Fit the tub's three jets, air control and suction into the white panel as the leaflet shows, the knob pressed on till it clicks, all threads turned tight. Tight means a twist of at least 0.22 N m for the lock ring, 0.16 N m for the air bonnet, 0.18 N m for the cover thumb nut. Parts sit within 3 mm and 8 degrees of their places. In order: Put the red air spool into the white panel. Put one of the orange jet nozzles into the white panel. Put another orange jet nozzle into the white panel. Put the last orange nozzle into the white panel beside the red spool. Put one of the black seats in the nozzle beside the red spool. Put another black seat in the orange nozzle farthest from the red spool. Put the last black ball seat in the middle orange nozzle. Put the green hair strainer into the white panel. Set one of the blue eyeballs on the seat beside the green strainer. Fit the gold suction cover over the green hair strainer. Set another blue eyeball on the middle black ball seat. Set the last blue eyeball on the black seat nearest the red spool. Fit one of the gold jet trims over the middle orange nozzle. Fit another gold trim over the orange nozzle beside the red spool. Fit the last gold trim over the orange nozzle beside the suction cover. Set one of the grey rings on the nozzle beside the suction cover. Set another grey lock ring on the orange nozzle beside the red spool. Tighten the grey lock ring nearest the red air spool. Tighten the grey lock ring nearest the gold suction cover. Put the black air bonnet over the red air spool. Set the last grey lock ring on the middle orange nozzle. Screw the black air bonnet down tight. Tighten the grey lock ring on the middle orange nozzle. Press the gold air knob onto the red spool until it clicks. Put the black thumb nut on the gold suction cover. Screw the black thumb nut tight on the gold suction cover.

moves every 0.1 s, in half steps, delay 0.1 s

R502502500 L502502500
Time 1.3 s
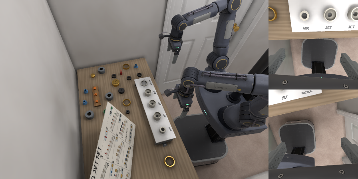C552 R561680455500600500486500599110e633610484 L559687364500600500486500599110e630611336

R502512498499500506500 L509508489500500504500
R501528494499500514500 L519516469499500512500
R499542490496500522500 L531526442496500522500
R497552488496500526500 L541536423496500528500
R497560488495500530500 L546544412495500532500
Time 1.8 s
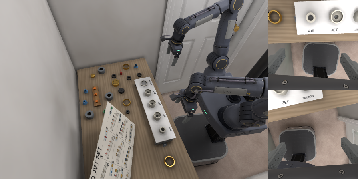C552 R560686454490599498486500599110e636610484 L563691356490599498486500599110e637610333

R497560488495500532500 L546542414495500532500
R497552490496500528500 L541536425496500528500
R497542492496500522500 L531528444496500522500
R499528494499500514500 L519518465499500514500
R500514496499500508500 L509508487
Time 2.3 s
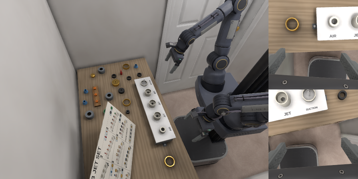C552 R559699451467594495486500599110e641610484 L573700338466594495486500599110e660610327

hold
hold
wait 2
R502502502
L502502500
hold
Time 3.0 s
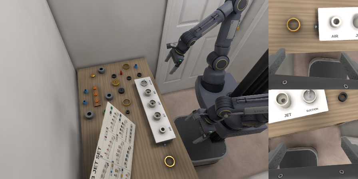C552 R559700451465594495486500599110e642610484 L573700337466594496486500599110e662610327

hold
B501499501
B506492504
B514480510
L498502504 B523467517
B529458522
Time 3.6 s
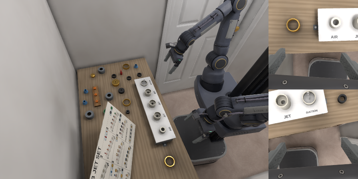C552 R557700452465594495485500599110e638610487 L572700338465594495485499599110e660610330

R498506504 B533454524
B533454524
R502502498 B531458522
L502502498 B524466518
B515478512
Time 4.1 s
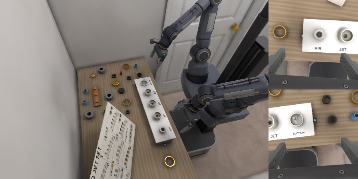C552 R533701464466594492477500597110e612610504 L558700351466594492477500597110e647610349

hold
hold
hold
hold
hold
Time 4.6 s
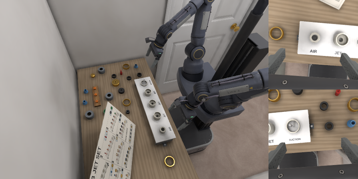C552 R528700465466594491475500597110e606610508 L555700353466594492475499597110e644610354

hold
hold
hold
B506500500
B519500501
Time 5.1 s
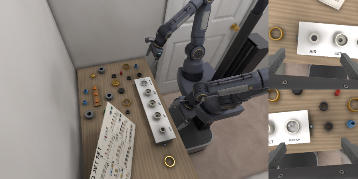C552 R528700466466594491475500597110e606610508 L555700354466594492475500597110e644610354

B532499501
B536499501
B527499500
hold
hold
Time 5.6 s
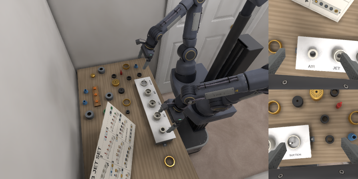C552 R513701462467594491474500597110e593610505 L540701350467594492475500597110e631610351

hold
hold
hold
hold
hold
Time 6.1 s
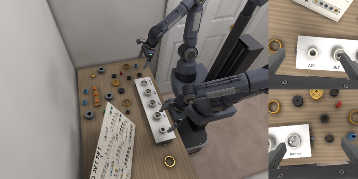C552 R514700462466594491474500597110e593610505 L542700351466594492475500597110e631610351

hold
R484516509501502496460 L518506489501500496500
R464532517502504490460 L538510475502500492500
R443552529503504484460 L562514457503500486500
R430562535506506483460 L578516449504500482500
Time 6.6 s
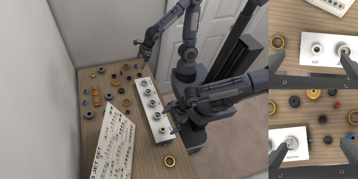C552 R510704465471595492476500597098e587610504 L547701347470595492475500597110e633610351

R423568539506508481460 L585518442506500481500
R423566539504508480460 L585518442506500481500
R420568541504508480460 L588518440504500480500
R423568539504506482470 L583516445504500480500
R425568538504506482500 L568512455503500484500
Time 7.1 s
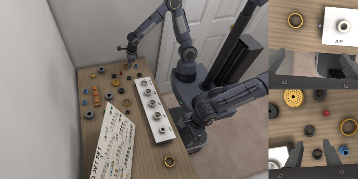C552 R490721474488599498482500598032e558617501 L568705333486599497475500597110e642612353

R429566537504506482500 L547510469
R445556528503506486500 L524506484499500496500
R466544518502504492500 L509504494
R486524507
hold
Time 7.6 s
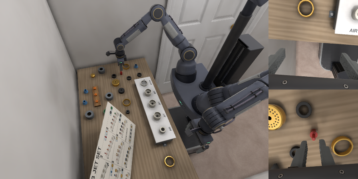C552 R476735481501600500486500599023e537631500 L576707327492600498475500597110e645612355

hold
R502500500
hold
hold
R502508500
R500516500
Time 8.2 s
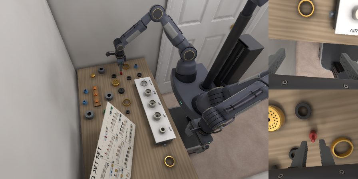C552 R475736482500600500486500599023e536632500 L576707327492600498475500597110e644612355

R502524500
R502524500
R502526500
R500524500500500500477
R502518500
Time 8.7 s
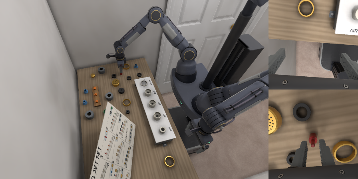C552 R475741482500600500486500599023e534634500 L576707327492600498475500597110e644612355

hold
R502502500
hold
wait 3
R506480491500498500500
R513458478
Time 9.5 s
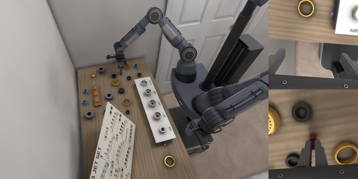C552 R475743482500600500486500599006e533636500 L576707327492600498475500597110e644612355

R529448449500494500500
R544454423500492500500
R552458406500492500500
R555462403500492500500
R554464405500492500500e522476474
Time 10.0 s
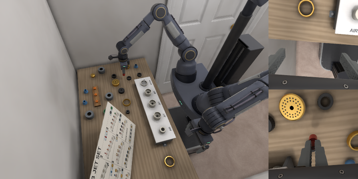C552 R481733470500600500482500598006e540627495 L576707327492600498475500597110e644612355

R555464403500492500500
R552466405500492500500
R553468403498490498500
R555470403498490498500
R555472403500492500500
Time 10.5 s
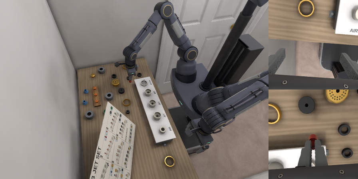C552 R496722442500600500474500597006e544622487 L576707327492600498475500597110e644612355

R555476399500492500500
R555480401500492500500
R555484401498492500500
R555486401498492500500
R555492401500492500500
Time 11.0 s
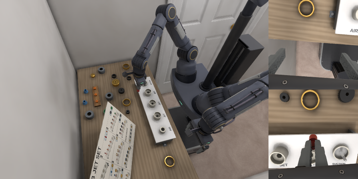C552 R510716416500600500467500594006e546620474 L576707327492600498475500597110e644612355

R556494397500490500500
R558498397498490500500
R557502399498492500500e498518432
R555506401498492500500
R555508399500492500500
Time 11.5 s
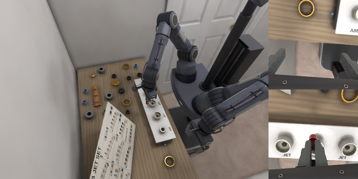C552 R524714390500600500460500592006e546623457 L576707327492600498475500597110e644612355

R555508399500492502500
R557508399498492502500
R555510403498490500500
R551512408498492500500
R541518427498494500500
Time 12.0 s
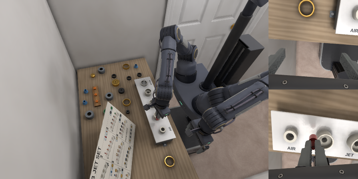C552 R538716364500600500453500588006e549630436 L576707327492600498475500597110e644612355

R530522451
R515516477
hold
hold
R499500504500498500500
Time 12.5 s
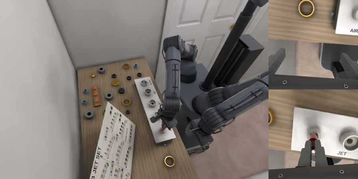C552 R544720352500600500451500587006e552636426 L576707327492600498475500597110e644612355

hold
R502502502
hold
R504506503
R501510504502500502500
R501512504
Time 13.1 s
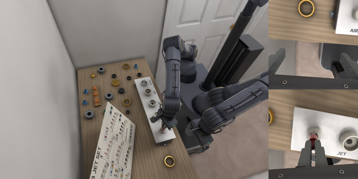C552 R544720352500600500450500587006e552636426 L576707327492600498475500597110e644612355

R502510502
R502510502
R502512502
R502524502
R502536502
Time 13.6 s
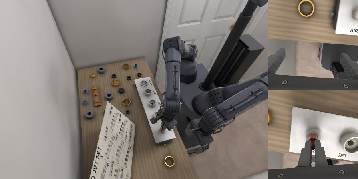C552 R544722352499600501450499587006e552637425 L576707327492600498475500597110e644612355

R502532502
R502516502498500500510
R502506502
R502504502
hold
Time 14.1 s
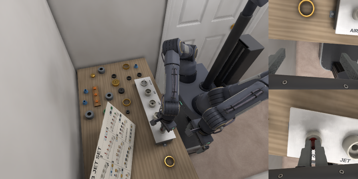C552 R544728352500600501450499587006e551639424 L576707327492600498475500597110e644612355

hold
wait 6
R501500504
hold
hold
hold
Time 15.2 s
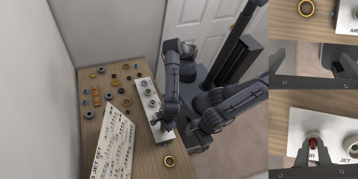C552 R544728352500600500450499587016e551639424 L576707327492600498475500597110e644612355

R502476502
R497454504500502500519e499484514
R476452516497506504500e492478527
R450470535497510505500
R424492552496512507500
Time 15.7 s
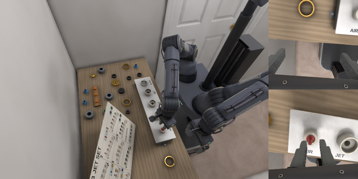C552 R541721354498600500452499588032e551636427 L576707327492600498475500597110e644612355

R408506561496514509500
R401516565496516509500 L502500502
R401518565496516511500
R401518565496516511500
R401518565496516511500
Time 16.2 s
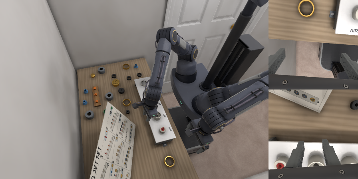C552 R517723369490599497464499593035e544632438 L576707327492600498475500597110e644612355

R399518567496516511500
R400518567496516511500
R400518567498516512500
R400518567498518512500
R403518564498516512500
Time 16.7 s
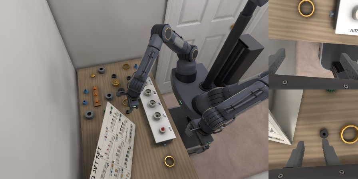C552 R491727386480598496478499598035e538633447 L576707327492600498475500597110e644612355

R401518565498516512500
R401518565498516512500e468524526
R401516565498516512500
R403516566500516512500
R402518568500516512500
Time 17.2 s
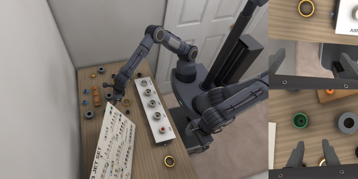C552 R465731402470595498492500600035e531638454 L576707327492600498475500597110e645612355

R403516564500516512500
R400518569500516512500
R405518564500516512500
R407520565500516510500
R429522549500512508500
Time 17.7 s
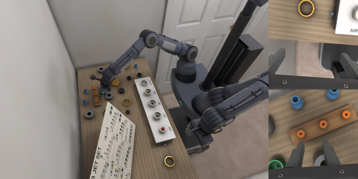C552 R440736419461592503507500600035e523648457 L576707327492600498475500597110e645612355

R452524533501506506500
R479516514
hold
hold
R502500500
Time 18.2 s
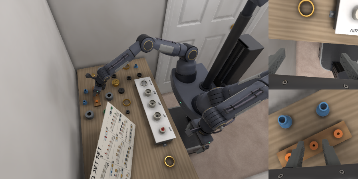C552 R431740425458591505511500599035e518657458 L576707327492600498475500597110e645612355

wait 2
R500508502
R499514504
R499520504500502500500
R500518502500502500465
R502514500
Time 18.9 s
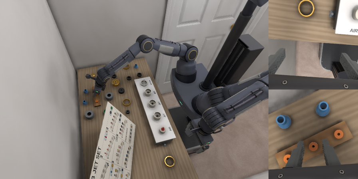C552 R430742425458591505511500599035e518658457 L576707327492600498475500597110e645612355

R502508500
hold
hold
hold
hold
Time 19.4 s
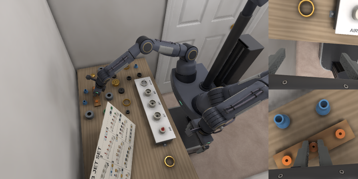C552 R430744425458591505512499599017e518659457 L576707327492600498475500597110e645612355

hold
R502476502
R506454501498498500500
R526442495498494502500
R549452488500490500500
R578462479502486500500
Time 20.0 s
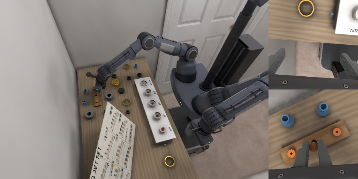C552 R434735424457590503509501600017e520653459 L576707327492600498475500597110e645612355

R597474475500482498500e545424517
R608482473500480500500e547428518
R610484471500480500500
R612484470500480500500
R612484470500480498500
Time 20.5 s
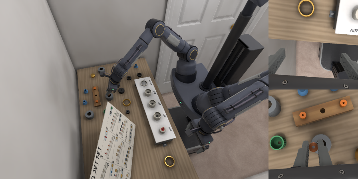C552 R459728417457590497493500600017e532634462 L576707327492600498475500597110e645612355

R610486471500480498500
R612486472500480498500
R612484472500480500500
R610484471500482500500
R610484471500480498500
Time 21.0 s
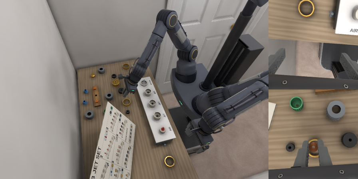C552 R487724409458590489475500597017e546621463 L576707327492600498475500597110e645612355

R610486471500480498500
R610486471500480498500
R612486470500480500500
R612486472500480500500e540478512
R603490474500482500500
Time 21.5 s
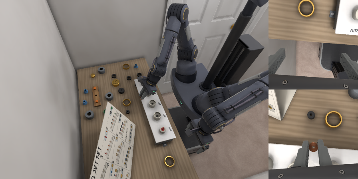C552 R515720402461590483458499591017e559613463 L576707327492600498475500597110e644612355

R582500480500486498500
R560508486500492498500
R532510494500496500500
hold
hold
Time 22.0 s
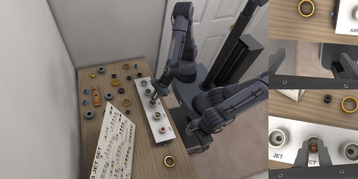C552 R531720397463591479450499587017e565611462 L576707327492600498475500597110e644612355

hold
hold
R500506502
R500512500
R502522500
R502530502
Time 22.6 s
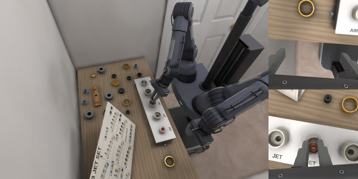C552 R531720397463591479450499587017e565611462 L576707327492600498475500597110e644612355

R502526502
R502516502
R502512502
R502510502500500500512
hold
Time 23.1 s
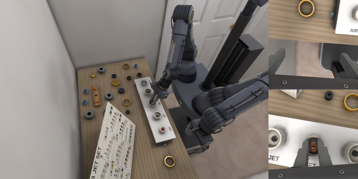C552 R531726397463591479450499587017e565612457 L576707327492600498475500597110e644612355

R502504502
hold
hold
hold
hold
